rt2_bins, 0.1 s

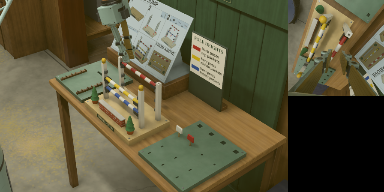R 819 224 1042, 11 -29 -95, 93 38 -1, 29. Camera -106 -1128 1938, 50 66 -56, 80 -60 -1

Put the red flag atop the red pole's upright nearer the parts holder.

0 141 114 124 129 129 155 212
